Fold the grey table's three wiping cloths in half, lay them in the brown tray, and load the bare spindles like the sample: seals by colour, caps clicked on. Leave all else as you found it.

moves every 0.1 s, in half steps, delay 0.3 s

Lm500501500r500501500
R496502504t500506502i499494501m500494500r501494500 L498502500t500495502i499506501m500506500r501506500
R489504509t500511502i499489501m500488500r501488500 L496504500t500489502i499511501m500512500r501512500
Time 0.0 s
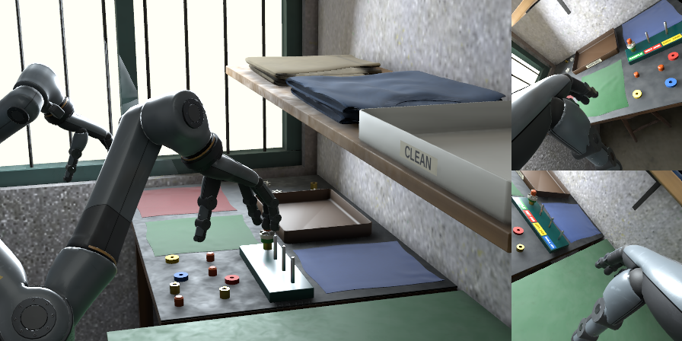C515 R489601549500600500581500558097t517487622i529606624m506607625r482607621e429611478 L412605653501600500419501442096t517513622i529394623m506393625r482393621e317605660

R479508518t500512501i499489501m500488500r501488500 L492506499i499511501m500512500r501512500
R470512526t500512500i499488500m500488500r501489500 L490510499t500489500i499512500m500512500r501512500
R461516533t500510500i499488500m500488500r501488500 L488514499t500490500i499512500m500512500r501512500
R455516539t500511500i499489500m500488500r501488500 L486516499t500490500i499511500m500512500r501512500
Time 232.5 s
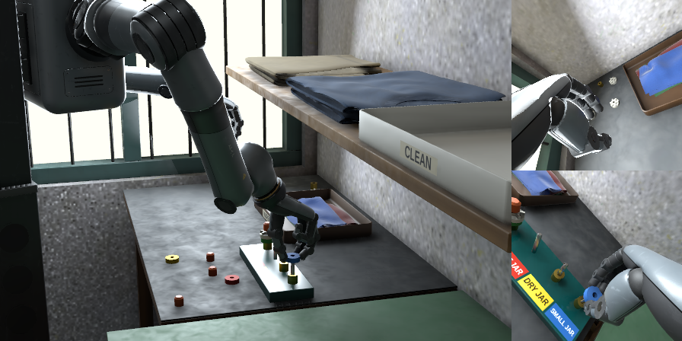C515 R516637610500600500587500550021t517526623i525564625m506564624r486543556e467524544 L477610762505600502411505455036t517479624i526428625m506427624r485427621e363564765

R500510500
R500514498
R500516498
R498516496
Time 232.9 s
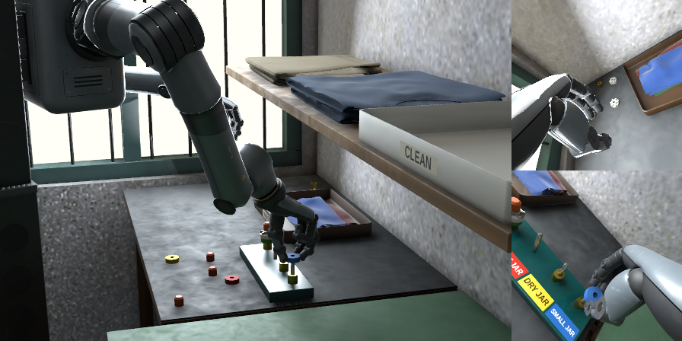C515 R516637611500600500587500550021t516526623i525563624m506563624r486543556e467525544 L477610762505600502411506455036t517479624i526428625m506427624r485427621e363564765

R498516496
R498516498
R498516498
R500518498
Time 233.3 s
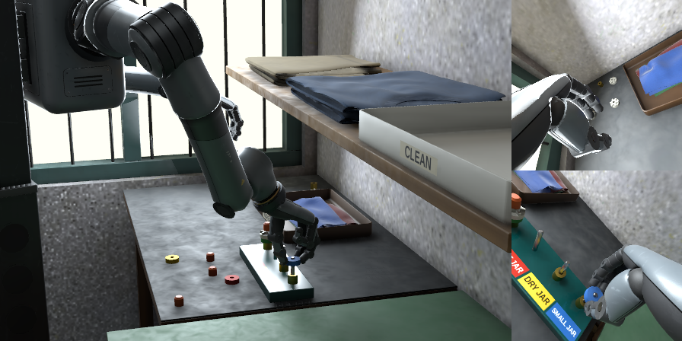C515 R516639610500600500587500550021t516526623i525563624m506563624r486543556e466527543 L477610762505600502411505455036t517479624i526428625m506427624r485427621e363564765

R500518498
R498516498
R498514498
R498514498
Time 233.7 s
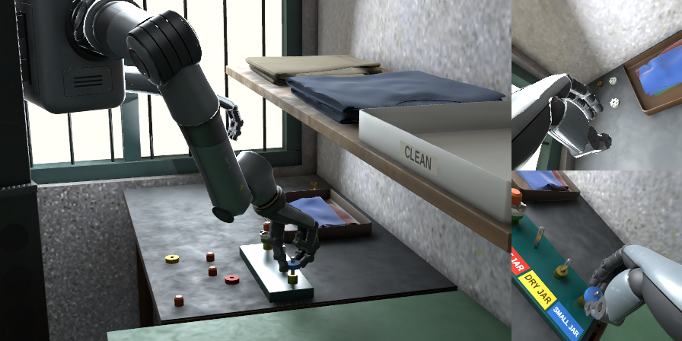C515 R516642611500600500586500550021t516526623i525563624m506563624r486543556e466530543 L477610762505600502411506455036t517479624i526428625m506427624r485427621e363564765

R498512498
R498510498
hold
R500508498
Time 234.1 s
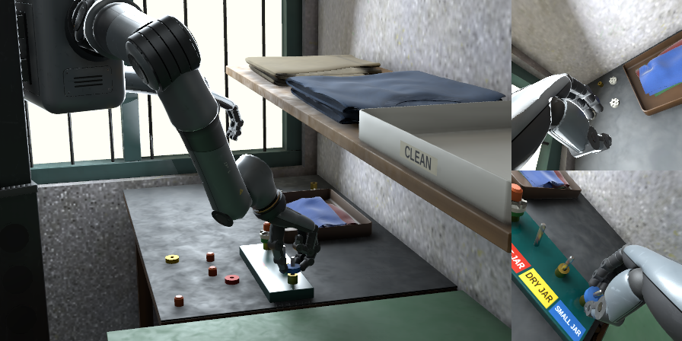C515 R516643611500600500586500550021t516526623i525563624m506563624r486543556e465532543 L477610762505600502411506455036t517479624i526428625m506427624r485427621e363564765

hold
hold
R502500500
hold
hold
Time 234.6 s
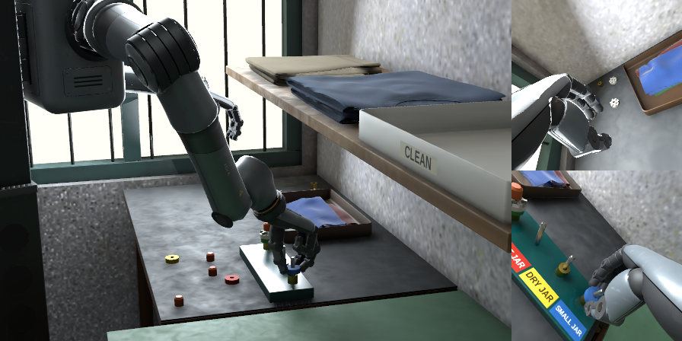C515 R516643611500600500586500550021t516526623i525563624m506563624r486543556e465532543 L477610762505600502411506455036t517479624i526428625m506427624r485427621e363564765

hold
R500500500
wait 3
Rt502515497i499492498
Rt501507499i500496499m500497499
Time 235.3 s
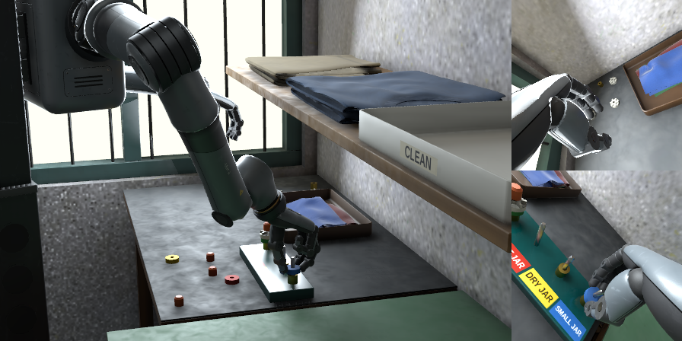C515 R516643611500600500587500550022t516526623i525563624m506563624r486543556e465532543 L477610762505600502411505455036t517479624i526428625m506427624r485427621e363564765

Rt500499500i500501500m500501500
hold
Rt500499500i500502500m500502500
Rt500498500i500502500m500502500
Rt500496500i500504500m500504500
Rt501490500i501511500m500511500r500498504
Ri501512500m500512500r500499505
Rt501495500r500497507
Rr500498507
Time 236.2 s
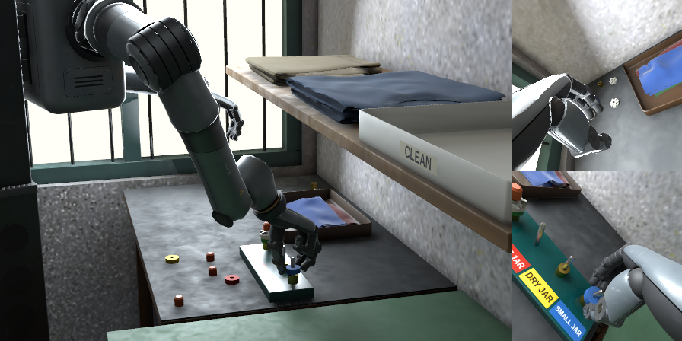C515 R516643611500600500587500550030t516521623i525568625m506568624r486543556e465532543 L477610762505600502411505455036t517479624i526428625m506427624r485427621e363564765

Rr500499505
Rr500500503
hold
Rr500500501
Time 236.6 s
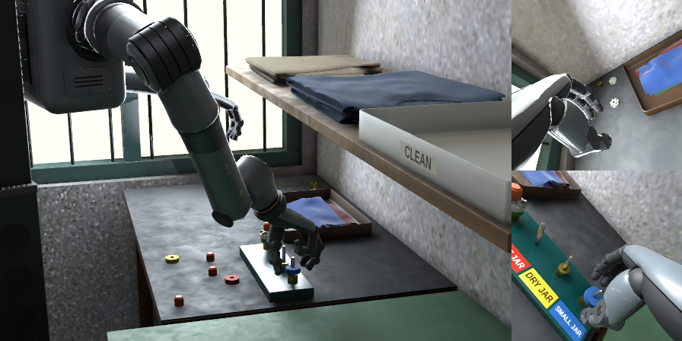C515 R516643611500600500587500550048t517515623i526579625m506578624r487540564e465532543 L477610762505600502411505455036t517479624i526428625m506427624r485427621e363564765

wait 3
R498496498
R498488498
R498474498
R498462500
R494458502
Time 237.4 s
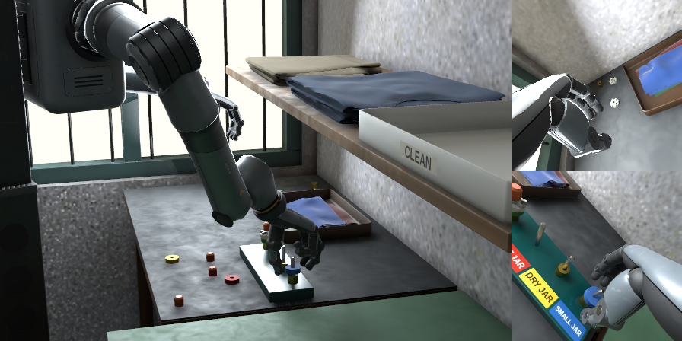C515 R516643610500600500587500550048t517515623i526579625m506579624r487540567e465532543 L477610762505600502411505455036t517479624i526428625m506427624r485427621e363564765

R486460505
R469476510500498500500
R455492513500496500500
R447498514500494500500
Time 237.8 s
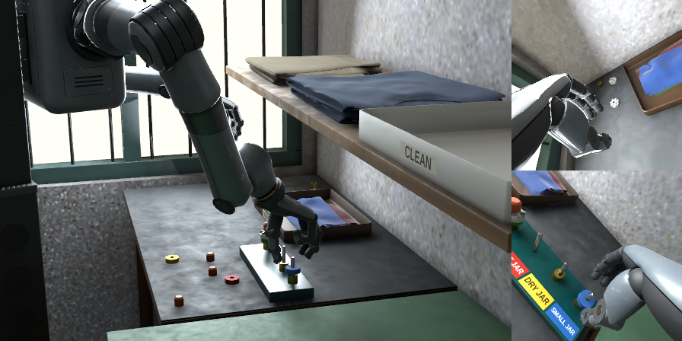C515 R516636610500600500587500550048t517515624i526579625m506579624r487540567e467523544 L477610762505600502411505455036t517479624i526428625m506427624r485427621e363564765

R445500514500494500500
R445502514500494500500
R445502516
R446504520500496500500e491514491
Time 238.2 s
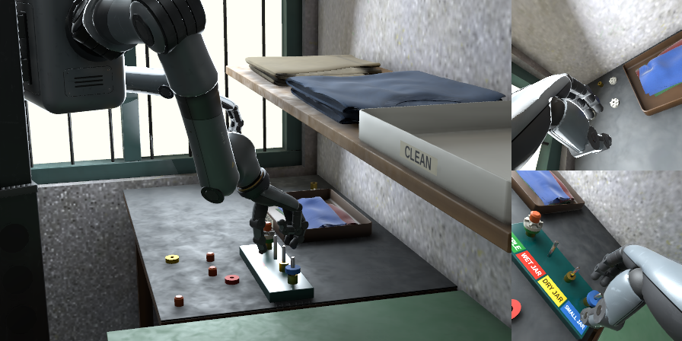C515 R505633613500600500585500553048t517515624i526579625m506579624r487540567e467518544 L477610762505600502411505455036t517479624i526428625m506427624r485427621e363564765

R452506524500494500500
R455508531
R457510535500496502500
R457512535500494500500
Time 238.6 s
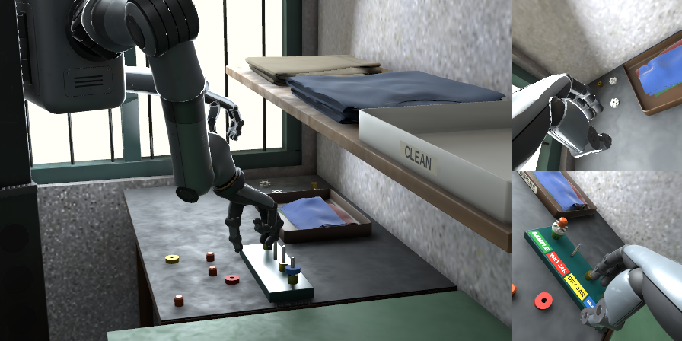C515 R494633617501600500583499556048t517515624i526579625m506579624r487540567e464521543 L477610762505600502411505455036t517479624i526428625m506427624r485427621e363564765

R457512535
R459510537500496500500
R459510537500496500500
R457510537502496500500
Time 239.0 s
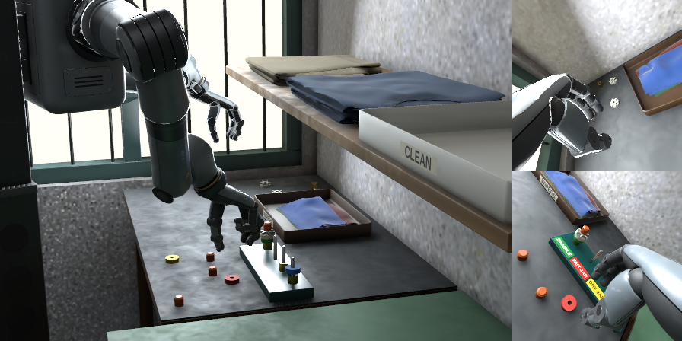C515 R485635623500600500581500558048t517515624i526579625m506579624r487540567e461530541 L477610762505600502411505455036t517479624i526428625m506427624r485427621e363564765

R457510535502494500500
R457512535
R459512537500496502500e485550511
R459510537500496502500e487550515
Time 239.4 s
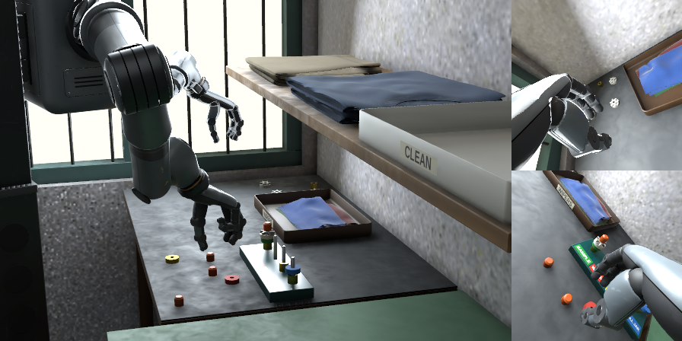C515 R476638632501600500579499561048t517515624i526579625m506579624r487540567e455542540 L477610762505600502411505455036t517479624i526428625m506427624r485427621e363564765

R459510537500494500500e483548515
R457512535
R457512535500496500500
R457512535500496500500
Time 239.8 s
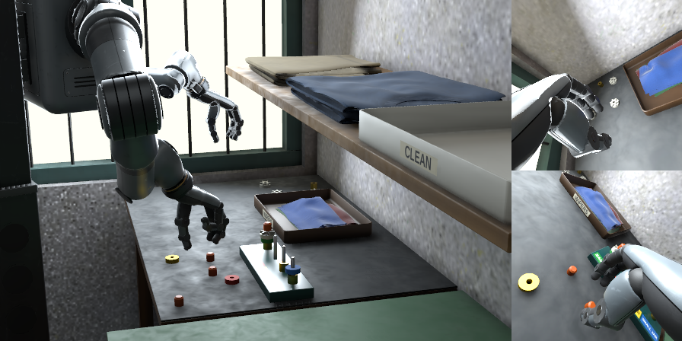C515 R467640640500600500577500564048t517515624i526579625m506579624r487540567e451553543 L477610762505600502411505455036t517479624i526428625m506427624r485427621e363564765

R459512535500496500500
R466522529500496500500
R472532524
R479538514500498502500
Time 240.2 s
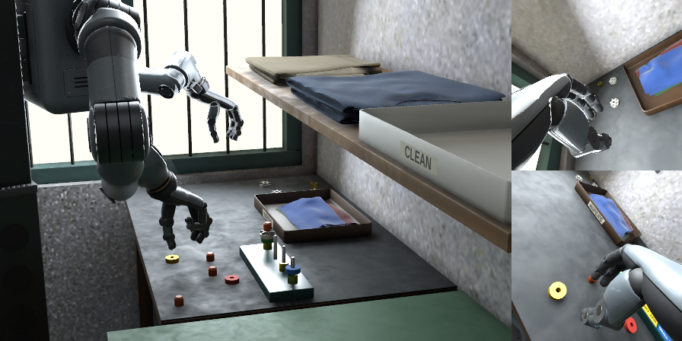C515 R458643647501600500575499566048t517515624i526579625m506579624r487540567e446563547 L477610762505600502411505455036t517479624i526428625m506427624r485427621e363564765

R485538509e497520516
R490532505
R494522504
R496510502
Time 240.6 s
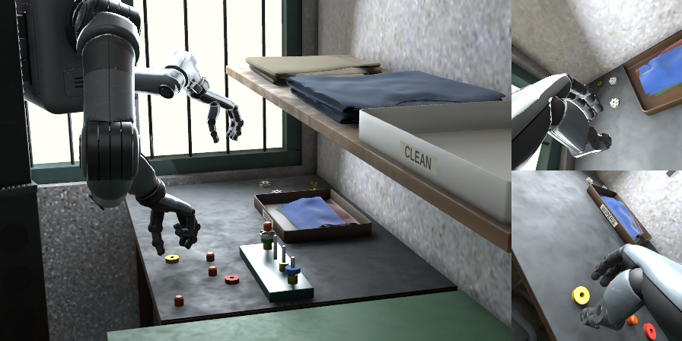C515 R451650653500600500573500568048t517515624i526579625m506579624r487540567e441572552 L477610762505600502411505455036t517479624i526428625m506427624r485427621e363564765

hold
hold
hold
R502502500
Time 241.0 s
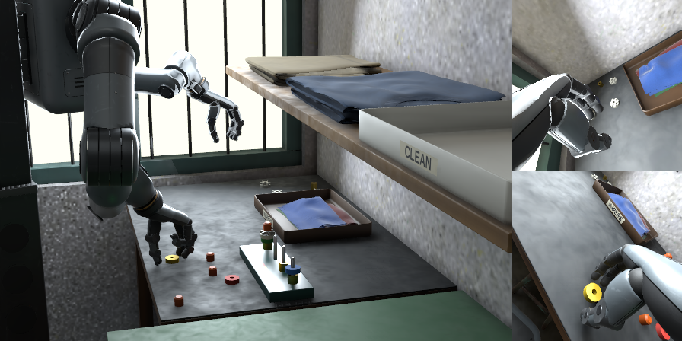C515 R450654654500600500573500568048t517515624i526579625m506579624r487540567e441574553 L477610762505600502411505455036t517479624i526428625m506427624r485427621e363564765

hold
R502504502
R500504502
R500504500
R500500500
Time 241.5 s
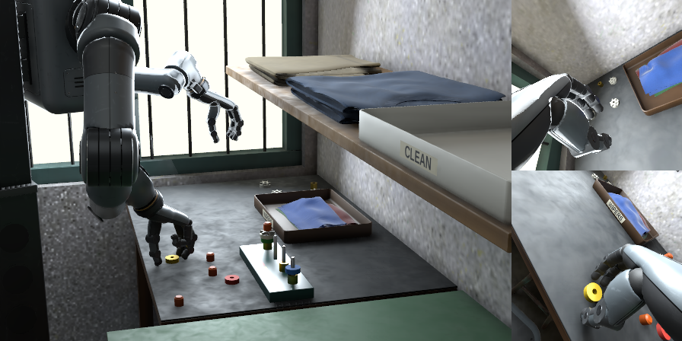C515 R450655654500600500573500568048t517515624i526579625m506579624r487540567e441574553 L477610762505600502411505455036t517479624i526428625m506427624r485427621e363564765

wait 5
Rt500505500i500495500m500496500
hold
Ri500495500m500496500
Rt500504500i500495500m500496500
Rt500504500i500495500m500496500
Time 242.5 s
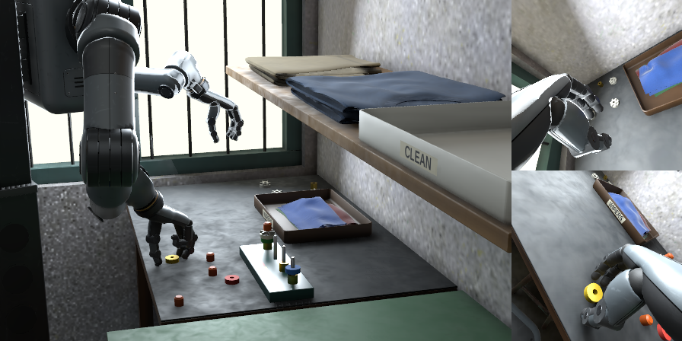C515 R450654654500600500573500568045t517516624i526577625m506577624r487540567e441574553 L477610762505600502411505455036t517479624i526428625m506427624r485427621e363564765

Rt500504500i500495500m500496500
Rt500505500i500495500m500496500
Rt500505500i500495500m500496501
Rt500506500i500495500m500496501
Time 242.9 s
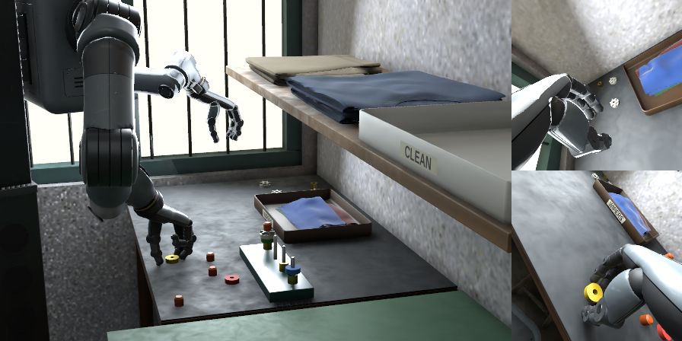C515 R450654654500600500573500568037t517519624i526571625m506572624r487540567e441574553 L477610762505600502411505455036t517479624i526428625m506427624r485427621e363564765

Rt500506500i499495500m500495500
Rt500506500i499495500m500494500
Rt500507500i499494500m500494500
Rt501502500i500499500m500494500
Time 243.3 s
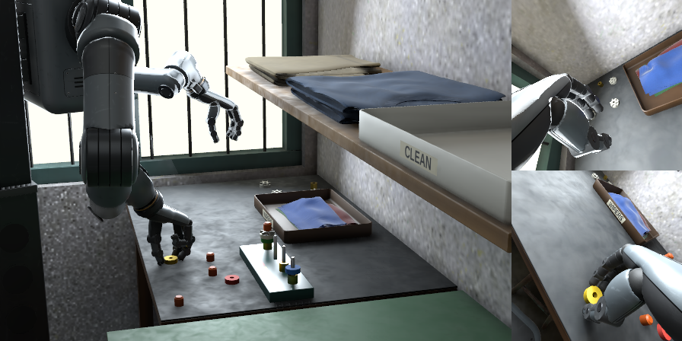C515 R450654654500600500573500568029t516522624i525565625m506568625r487540567e441574553 L477610762505600502411505455036t517479624i526428625m506427624r485427621e363564765

Rt501511497i500496498m500497498r500500499
Rt502519495i499492497m500494496r500500497
Rt502526492i499489496m500492495
Rt502524493m500491496r500500497
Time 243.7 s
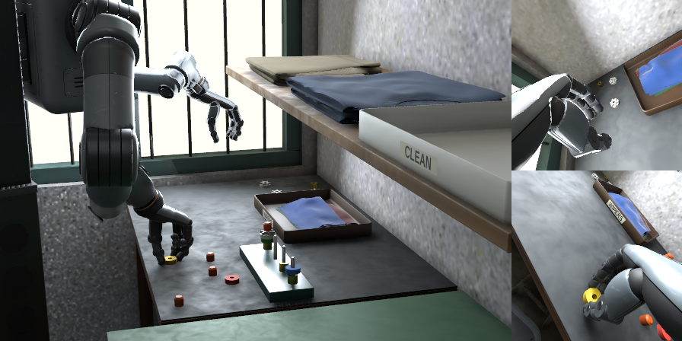C515 R450654654500600500573500568023t516523625i525562625m506563626r487540567e441574553 L477610762505600502411505455036t517479624i526428625m506427624r485427621e363564765

Ri499489496m500490496r500500497
Rr500500497
Rr500500497
hold
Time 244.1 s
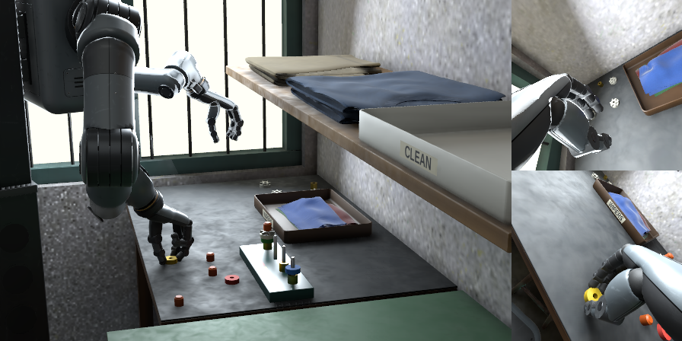C515 R450654654500600500573500568019t516526624i525561625m506563624r487540564e441574553 L477610762505600502411505455036t517479624i526428625m506427624r485427621e363564765

Rr500501497
hold
hold
R500494498r500501498
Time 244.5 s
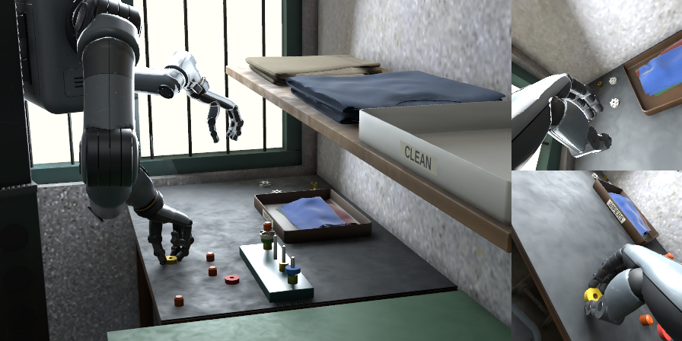C515 R450654654500600500573500568019t516526624i525561624m506562624r487541559e441574553 L477610762505600502411505455036t517479624i526428625m506427624r485427621e363564765

R502484498
R504474496
R506466494
R511464491500502498500
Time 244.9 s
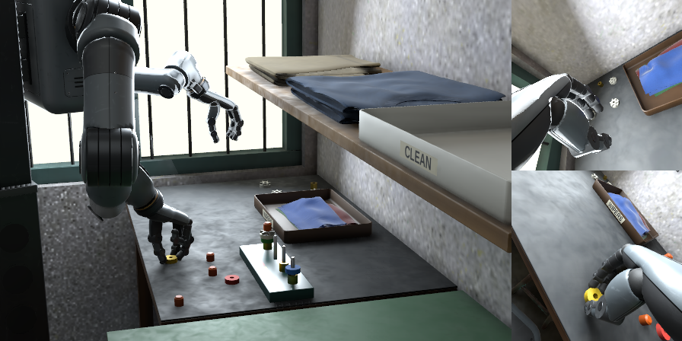C515 R450653654500600500573500568019t516527624i525561624m506563624r487542557e441573553 L477610762505600502411505455036t517479624i526428625m506427624r485427621e363564765

R517466485
R526474480500504500500
R534480477500506500500
R538484475500508500500
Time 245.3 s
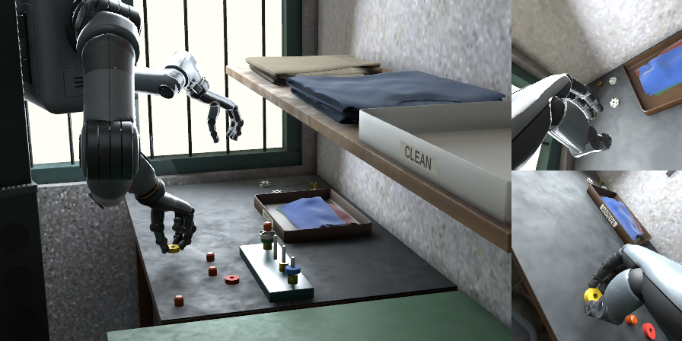C515 R452646652501600500574500568019t516527624i525561624m506563624r487542556e441570551 L477610762505600502411505455036t517479624i526428625m506427624r485427621e363564765

R538486473500508500500e523466484
R538486471500506500500
R540486471500506500500
R538488473500508500500
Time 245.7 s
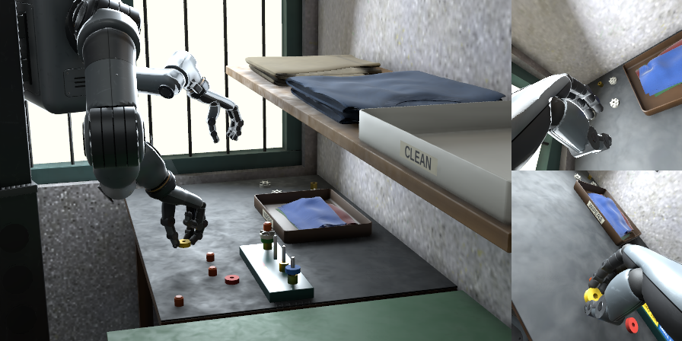C515 R459642647500600500577500564019t516527624i525561624m506563624r487542556e444564547 L477610762505600502411505455036t517479624i526428625m506427624r485427621e363564765

R540488471500508498500t504522494r500501500
R538486471500506498500
R538486473500506500500
R540486473498508500500
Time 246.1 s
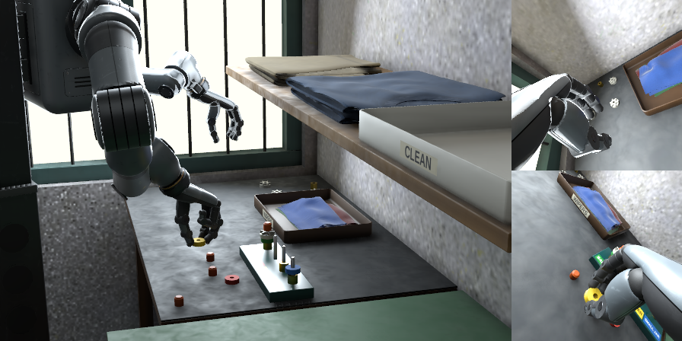C515 R468639641500600500580500560019t516527624i525561624m506563624r487542556e449556543 L477610762505600502411505455036t517479624i526428625m506427624r485427621e363564765

R540488471498508500500e525458494
R538488471500506500500e524454496
R538486473500506500500e520454496
R540486473500508500500e522456500
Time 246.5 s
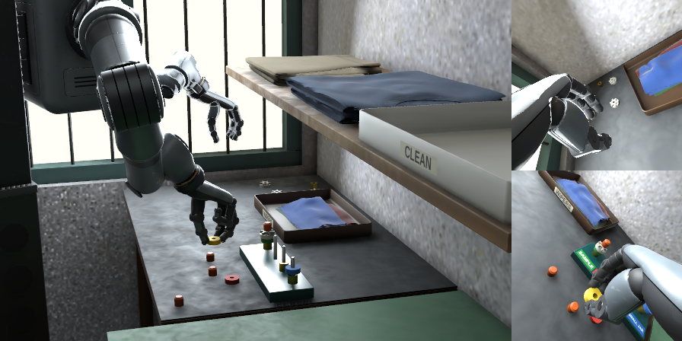C515 R476636634500600500583500555019t516527624i525561624m506562624r486543556e452548541 L477610762505600502411505455036t517479624i526428625m506427624r485427621e363564765

R540488475500506500500
R544492477500504498500
R546494481
R547496484
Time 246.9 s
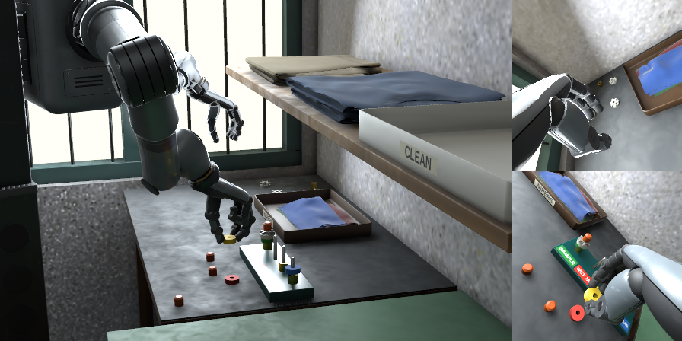C515 R486633628500600500586500551019t516527624i525561624m506562624r486543556e459535541 L477610762505600502411505455036t517479624i526428625m506427624r485427621e363564765

R547498486
R547498488
R549498488
R545496487
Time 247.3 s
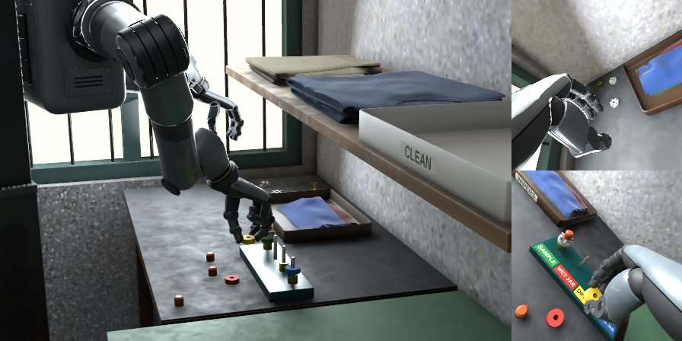C515 R497632624501600500587499550019t516527624i525561624m506562624r486543556e462529542 L477610762505600502411505455036t517479624i526428625m506427624r485427621e363564765

R539498489500500500500
R527498492
R518498495
R510498499
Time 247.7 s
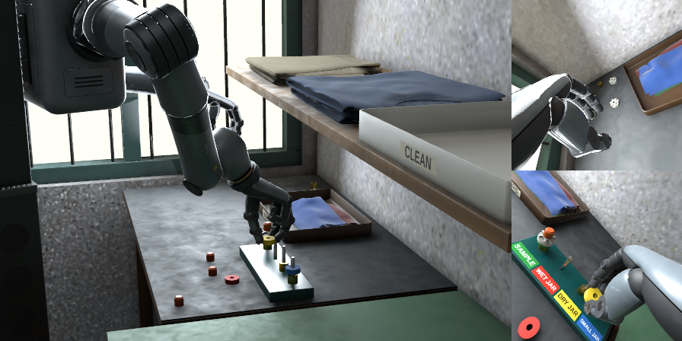C515 R506632621501600500587499550019t516527624i525561624m506562624r486543556e465526543 L477610762505600502411505455036t517479624i526428625m506427624r485427621e363564765

hold
hold
hold
R500502502
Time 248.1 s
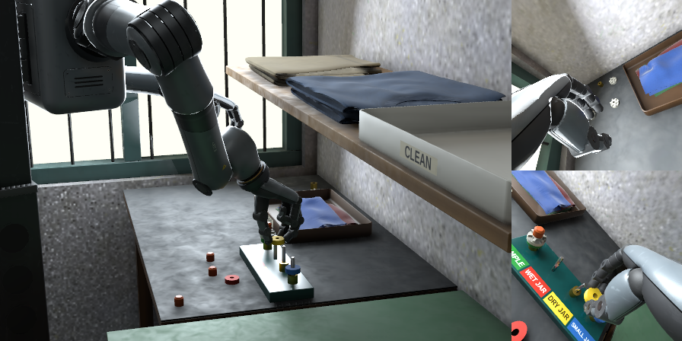C515 R509632621501600500587499550019t516527624i525561624m506562624r486543556e466526543 L477610762505600502411505455036t517479624i526428625m506427624r485427621e363564765

R502502504
R505502508
R507502511500500502500
R509502515
R509504515
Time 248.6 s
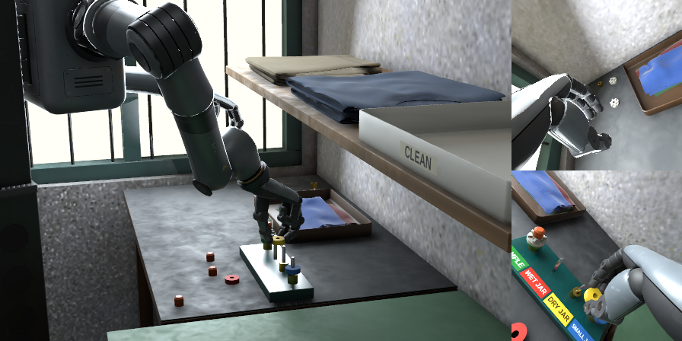C515 R509632621501600500587499550019t516527624i525561624m506562624r486543556e466527543 L477610762505600502411505455036t517479624i526428625m506427624r485427621e363564765

R509504515
R509504515
R505506512
R504508506
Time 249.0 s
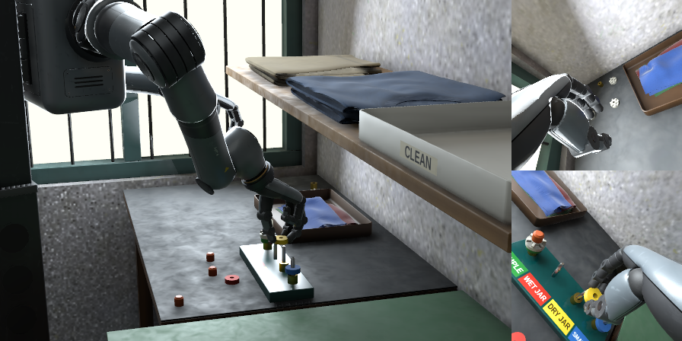C515 R511633625500600500587500550019t516527624i525561624m506562624r486543556e467531544 L477610762505600502411505455036t517479624i526428625m506427624r485427621e363564765

R500510502
hold
R500504500
hold
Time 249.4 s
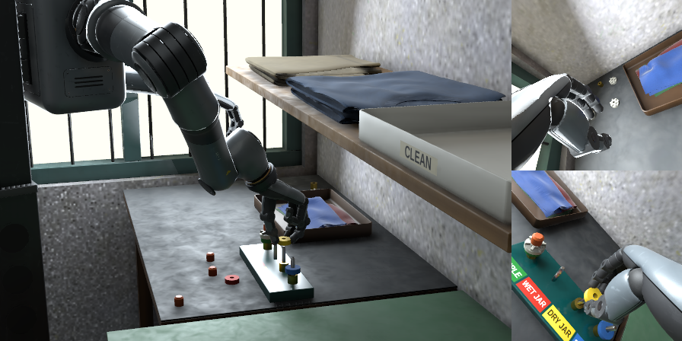C515 R512634626500600500587500550019t516527624i525561624m506562624r486543556e467534544 L477610762505600502411505455036t517479624i526428625m506427624r485427621e363564765

hold
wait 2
R502500500
R502502500
R500504500
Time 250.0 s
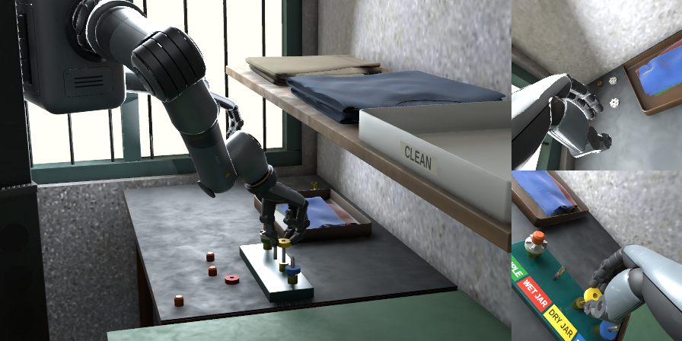C515 R512635627500600500587500550019t516527624i525561624m506562624r486543556e467536544 L477610762505600502411505455036t517479624i526428625m506427624r485427621e363564765

R500508500
R500510500
R500512500
R500514498
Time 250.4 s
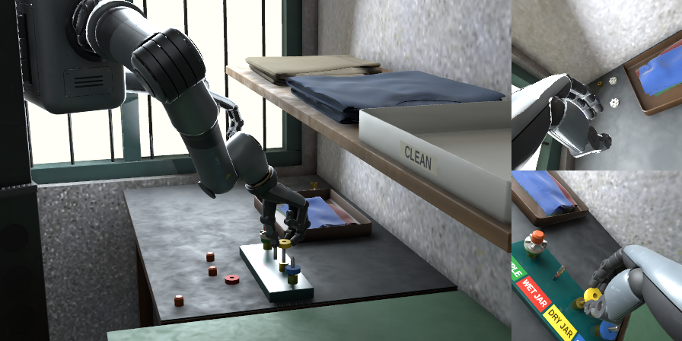C515 R512636627500600500587500550019t516527624i525561624m506562624r486543556e467536544 L477610762505600502411505455036t517479624i526428625m506427624r485427621e363564765

R500516498
R500518498
R500522496
R502500500500500500500
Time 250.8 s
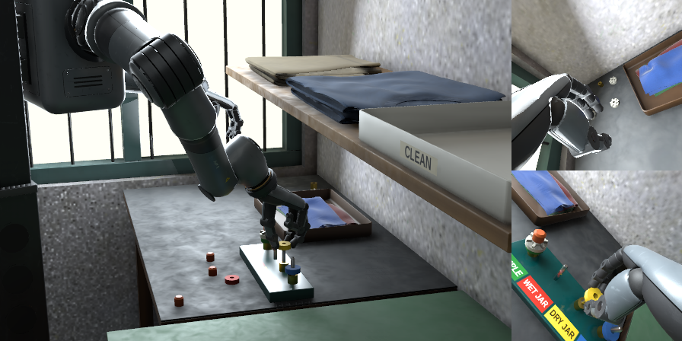C515 R512637627500600500586500550019t517527624i525560624m506562624r486543556e466538544 L477610762505600502411506455036t517479624i526428625m506427624r485427621e363564765

hold
hold
hold
hold
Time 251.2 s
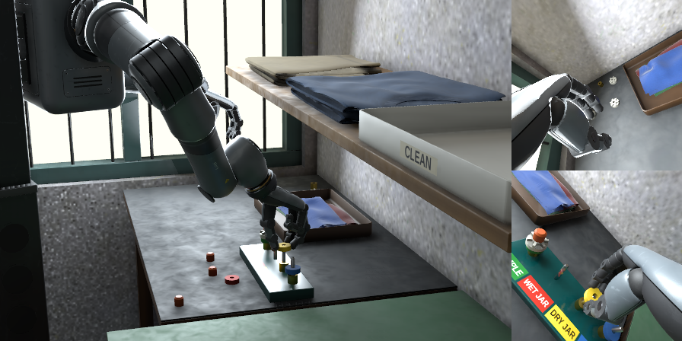C515 R512637627500600500586500550020t517526624i525561624m506562624r486543556e466539544 L477610762505600502411505455036t517479624i526428625m506427624r485427621e363564765

Rt502526491i499488496m500490495
R500506500t503530489i499486495m500488494
R500510498t503531489
R500512498
